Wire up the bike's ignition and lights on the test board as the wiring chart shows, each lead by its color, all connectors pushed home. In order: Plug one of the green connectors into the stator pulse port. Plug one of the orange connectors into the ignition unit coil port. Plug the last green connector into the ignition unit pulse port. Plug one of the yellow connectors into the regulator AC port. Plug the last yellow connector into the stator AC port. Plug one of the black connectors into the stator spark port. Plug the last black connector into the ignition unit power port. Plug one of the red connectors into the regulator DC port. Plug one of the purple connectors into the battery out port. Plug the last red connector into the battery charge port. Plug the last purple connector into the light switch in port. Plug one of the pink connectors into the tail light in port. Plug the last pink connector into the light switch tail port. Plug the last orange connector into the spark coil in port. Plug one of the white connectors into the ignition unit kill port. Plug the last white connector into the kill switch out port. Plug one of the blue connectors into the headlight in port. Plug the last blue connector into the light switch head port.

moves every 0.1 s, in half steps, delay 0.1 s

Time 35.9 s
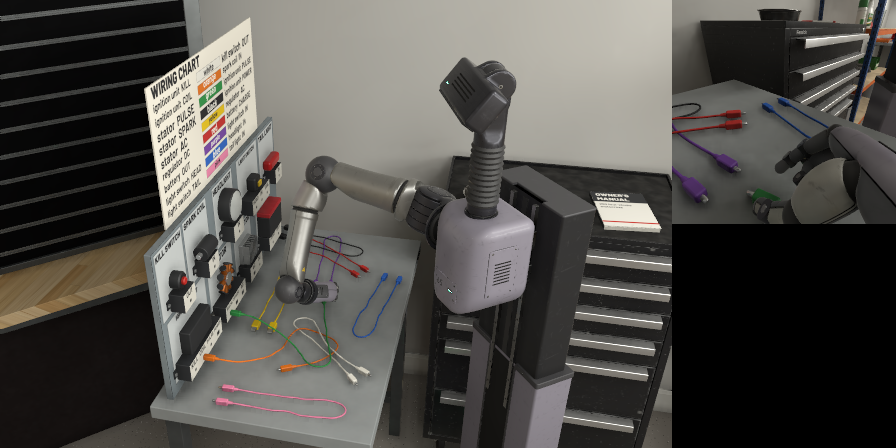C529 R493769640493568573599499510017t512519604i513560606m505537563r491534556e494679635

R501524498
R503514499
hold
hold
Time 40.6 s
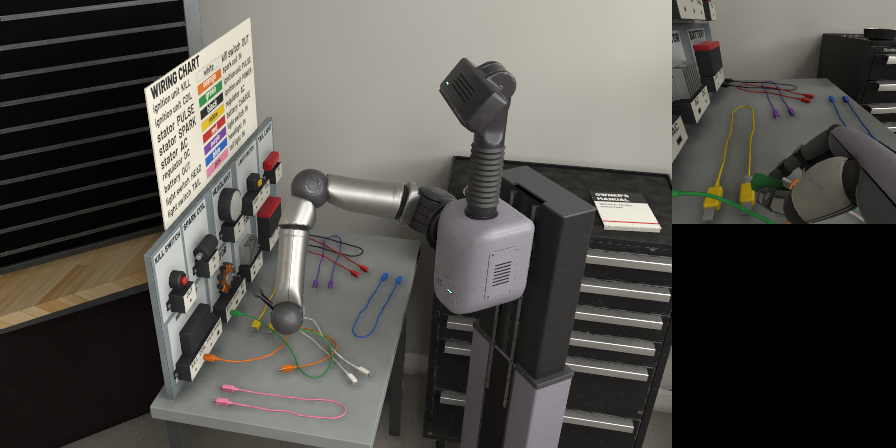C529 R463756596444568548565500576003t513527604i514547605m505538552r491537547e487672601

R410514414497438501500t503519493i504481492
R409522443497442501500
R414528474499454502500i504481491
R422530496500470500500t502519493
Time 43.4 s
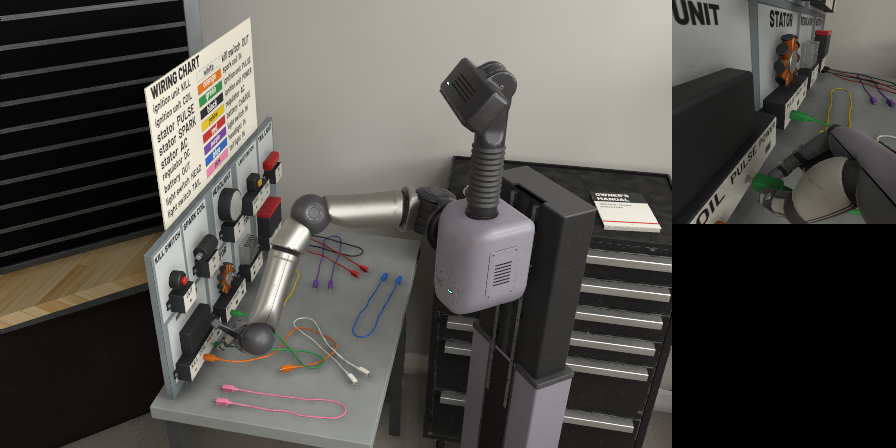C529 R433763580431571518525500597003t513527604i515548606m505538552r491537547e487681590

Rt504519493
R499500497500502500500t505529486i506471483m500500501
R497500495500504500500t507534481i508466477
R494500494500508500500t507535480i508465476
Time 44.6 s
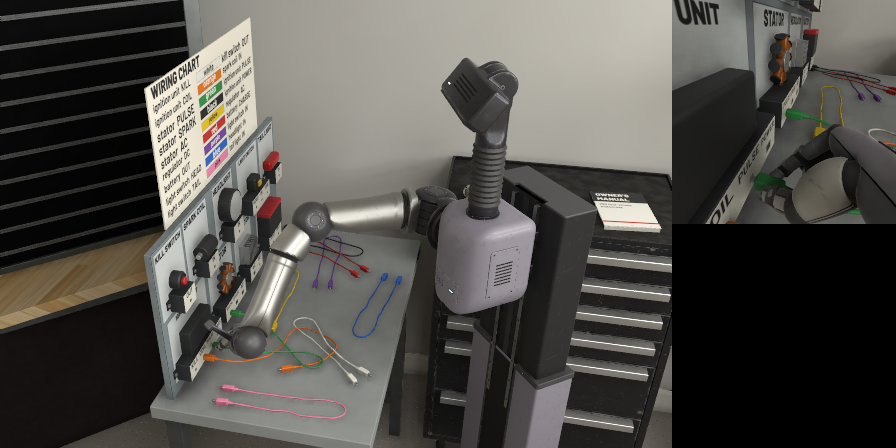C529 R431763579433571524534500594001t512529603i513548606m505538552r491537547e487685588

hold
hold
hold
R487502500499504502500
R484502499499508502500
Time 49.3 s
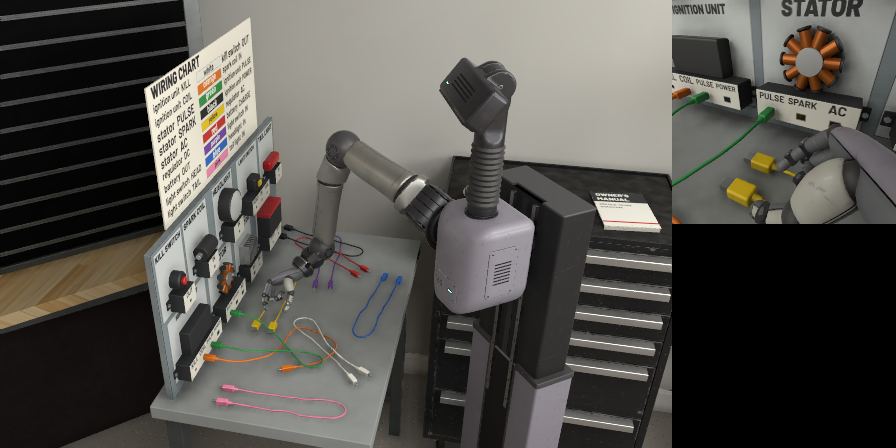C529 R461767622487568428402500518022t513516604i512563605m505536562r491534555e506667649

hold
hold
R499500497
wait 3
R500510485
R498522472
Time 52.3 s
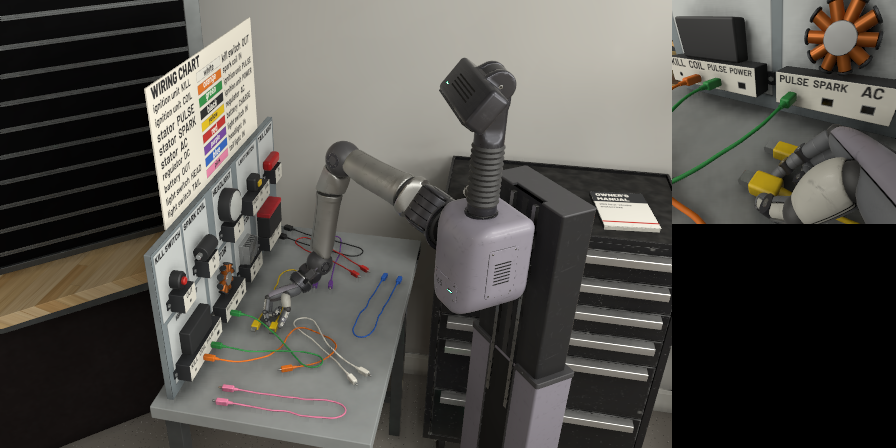C529 R460774614487568428401500517008t513523604i513550605m505537561r491534555e506675651

Ri503483493m500500497r500500498
Rm500500497r500500498
Ri503482493r500500498
Rt503518494i501481492m500500497r500500498
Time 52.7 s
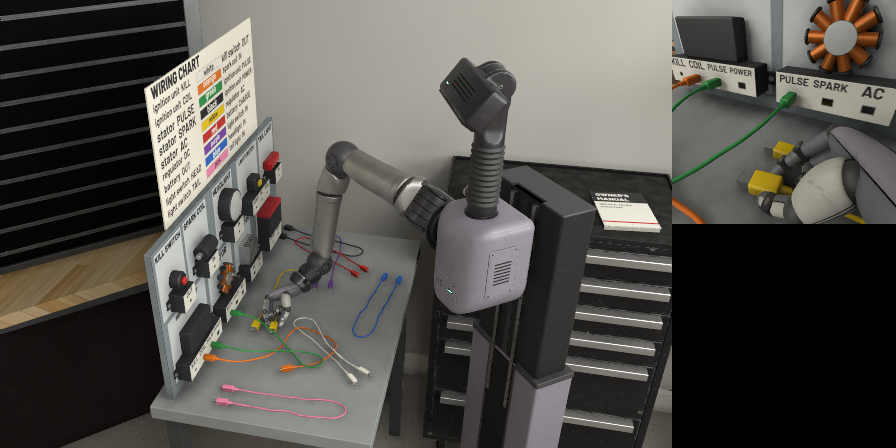C529 R460774614487568428401500517006t512525604i516550605m505537558r491534552e506675651

hold
Rt505517494m500500498r500501498
R502488501500502500500m500500498r500501498
R503466505
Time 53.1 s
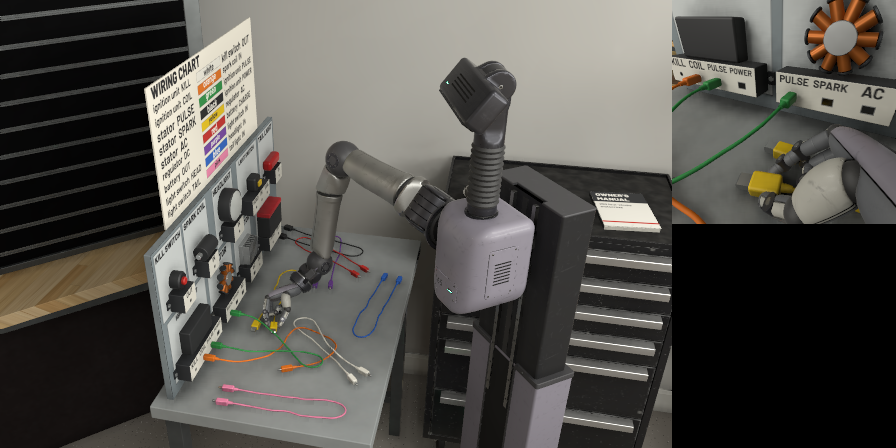C529 R460774614487568428401500517006t511525604i517550605m505537555r491535550e506675651

R499442508495512503500t506518494m500501498r500501498
R498422512488528505500
R494414513479548508500
R489416513473568512500
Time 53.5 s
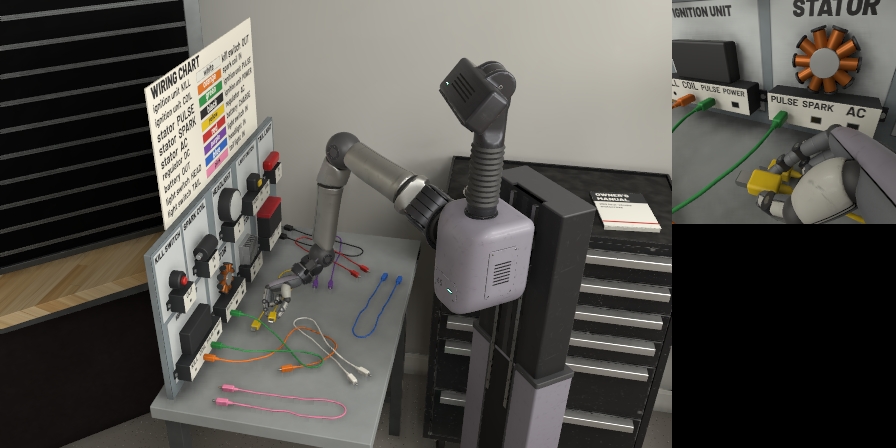C529 R459766615480565427403500526007t513525604i517550605m505538553r491536548e506669650

R486420512470582515500
R484424512470588520500
R485420508474592521500
R487412502481592521500
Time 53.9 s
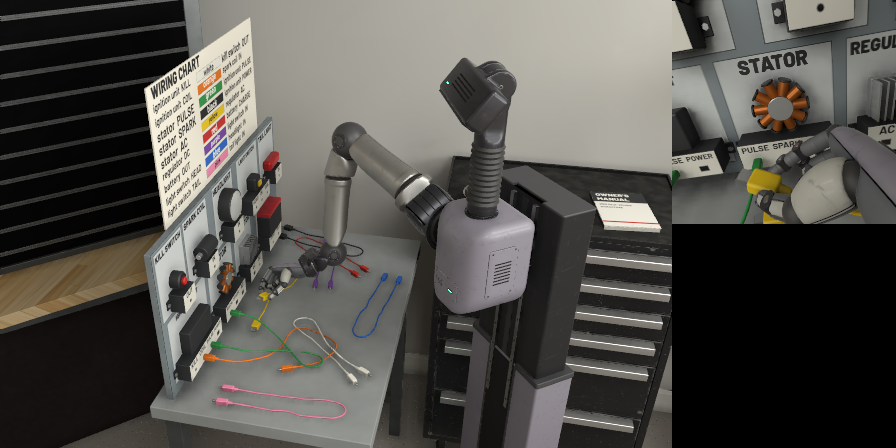C529 R456752618444550434423499564007t514524604i517550605m505538553r491536547e510663651

R493400496488592517500
R497388489493592515500
R501378484498590508500
R503368478499586502500t505518494r500500499
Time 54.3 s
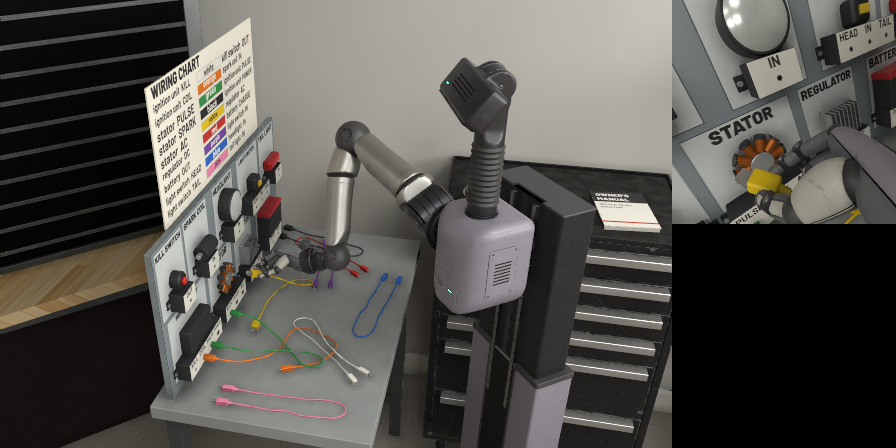C529 R453735618414538467464499593007t514524604i517550605m505538553r491536547e512663653

R505358472500580494500
R507350465500574487500e476442444
R510342457498566480500e490392415
R513336452497558478500e513358395
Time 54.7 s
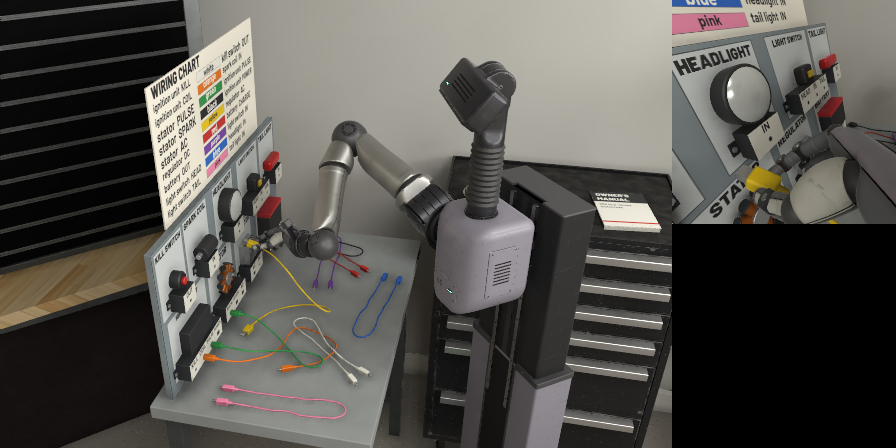C529 R453714616409541507507499600007t517524604i517550605m505538553r491536547e510661650

R519332447493550475500e541352391
R525336447490544472500e563362396
R534392460487530469500e561402429
R543488484485510468500e538458479
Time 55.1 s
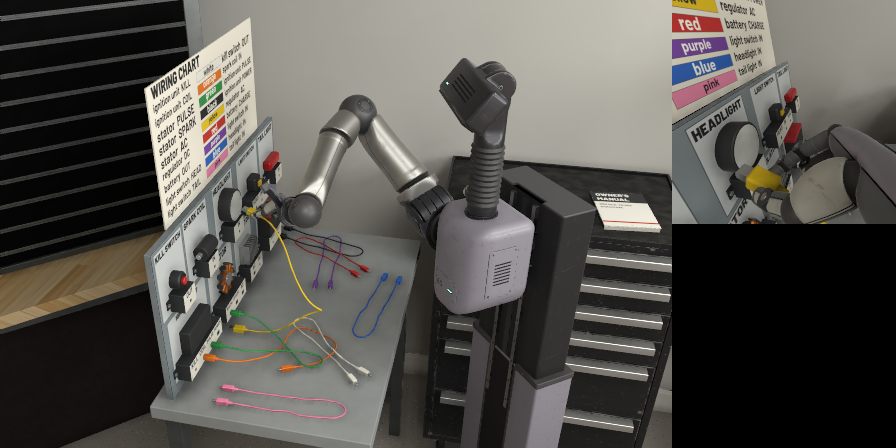C529 R456688609421554529534499594007t518524604i517550605m505538553r491536547e514640634

R544578512485492468500t500519494e509508524
R541634536487484469500e490538551
R538652552490486472500e479554558
R537658560492492474500
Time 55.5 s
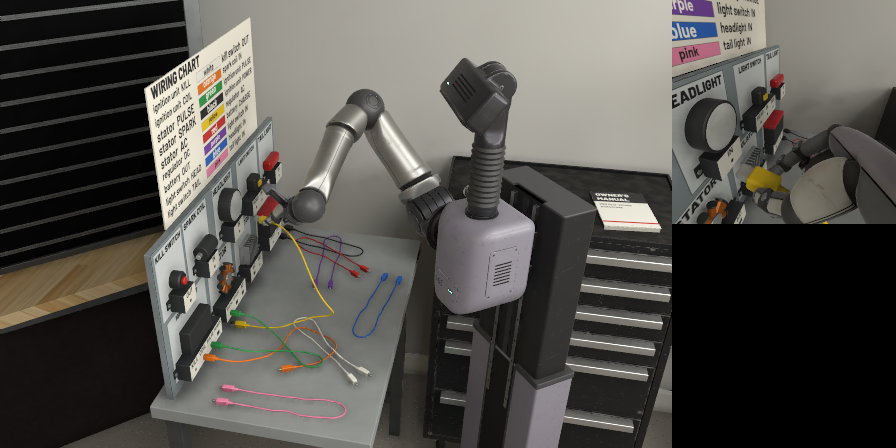C529 R463699611431569523532500595007t517524604i517550605m505538553r491536547e518636634

R535656568493500477500
R532654577492506480500
R526648590494510486500
R520642601496510492500
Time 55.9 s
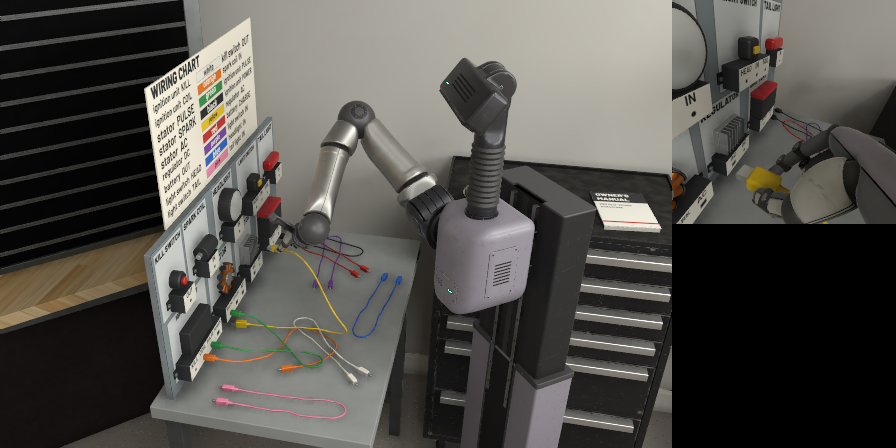C529 R468724623440578520531500595007t516524604i517550605m505538553r491536547e514646642

R511636611500508500500
R501628620503504509500
R487616620508498520500e489572534
R471602610510492526500
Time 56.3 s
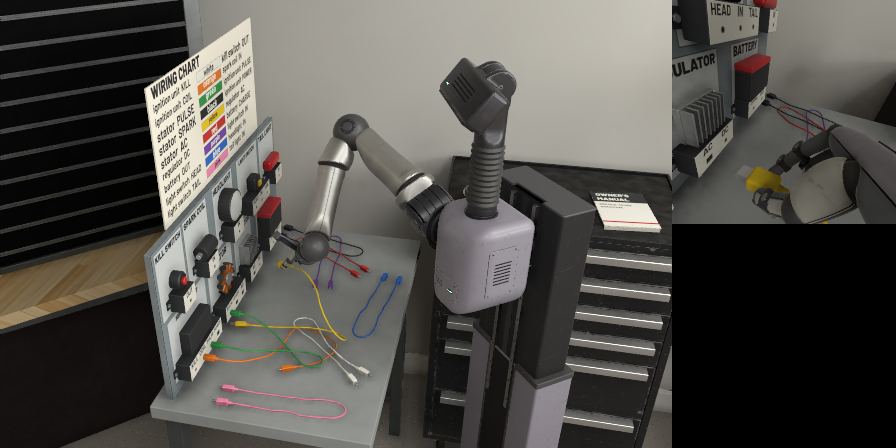C529 R468746641441578522535500594007t516524604i517550605m505538553r491536547e511656648

R456586591510490526500
R444568568508490521500
R444548545506494514500
R451532528
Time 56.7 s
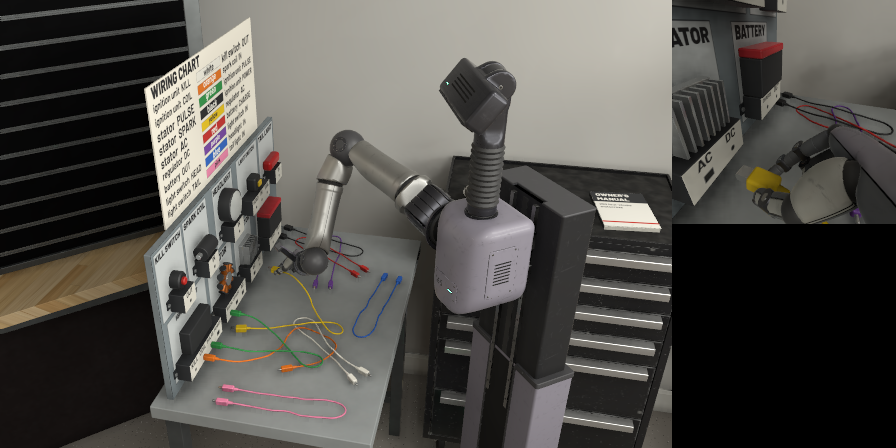C529 R461760655430568522531500595007t516524604i517550605m505538553r491536547e509668652

R466518514
R479508506
hold
hold
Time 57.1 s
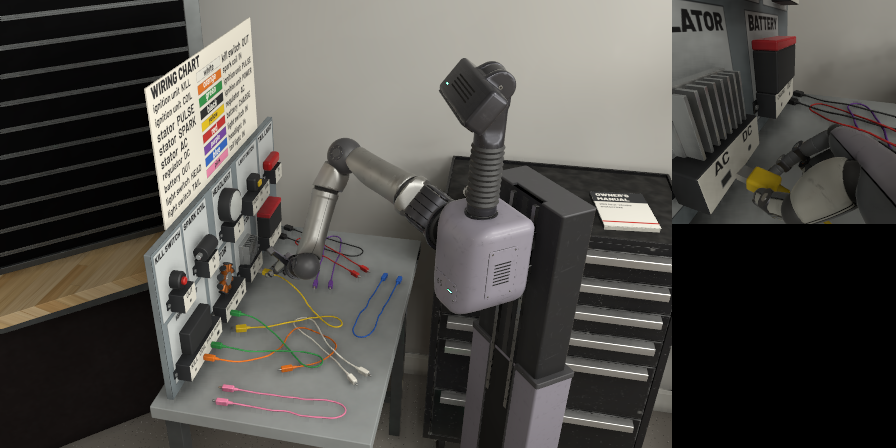C529 R456763658429566523530500595007t516524604i517550605m505538553r491536547e507674652

hold
hold
R499498497497488489500
R496500494494480479500
R493500496494480479500
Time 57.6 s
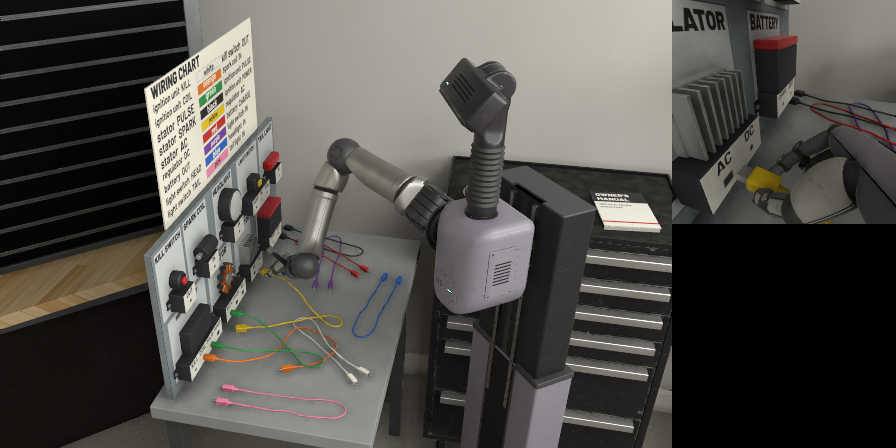C529 R455764658429567522529500596007t516524604i517550605m505538553r491536547e507673652

R492500498
R492498499
R491498501
R491498501
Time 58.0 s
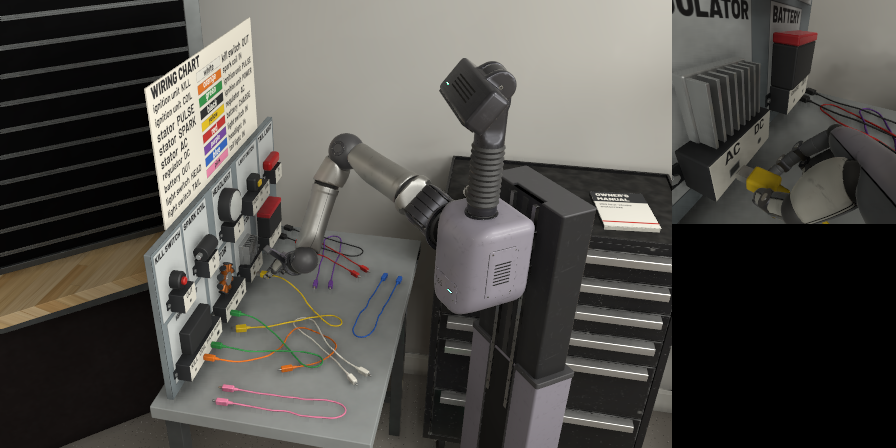C529 R454764657434574514521500598007t516524604i517550605m505538553r491536547e508670652

R491498501
R491498501
R491498501
R494498500
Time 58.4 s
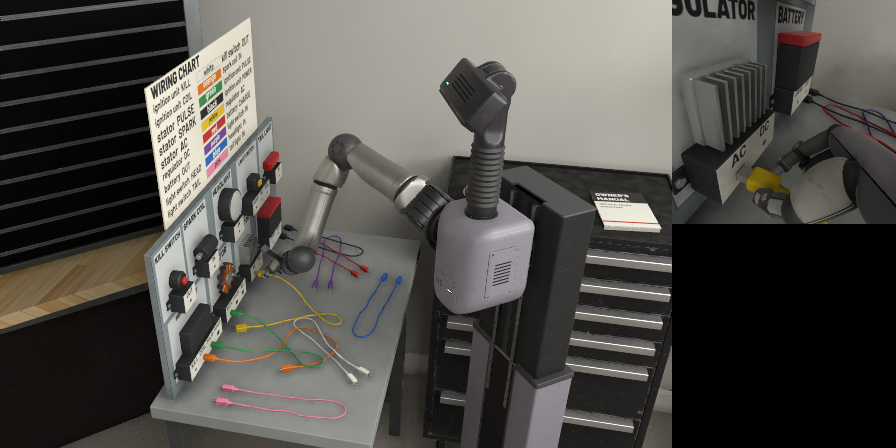C529 R452764657434574514521500598007t516524604i517550605m505538553r491536547e507671652

hold
hold
hold
R497498497500502500500t503528488i502473486r500500501
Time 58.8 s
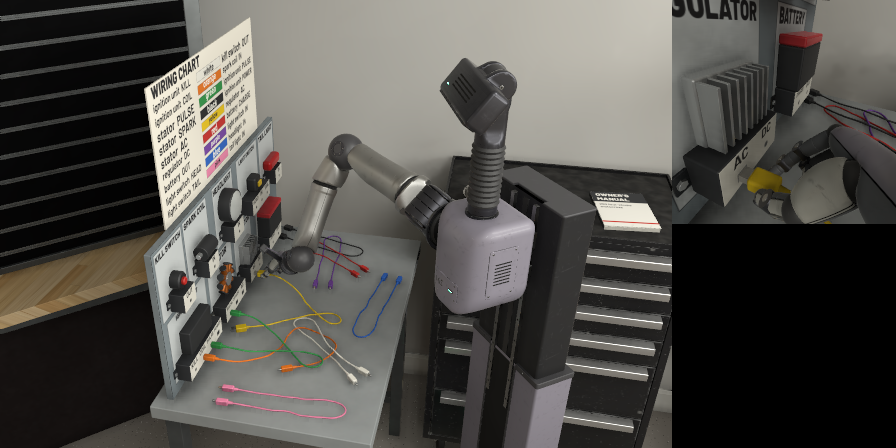C529 R452764658434574514521500598007t516524604i516550605m505538553r491536547e507671652

R495500496500504500500t504535482i504467479
R492500498500506500500
R490500499500506500500t505536481i507466479
R487500500500506500500t505536481r500500499
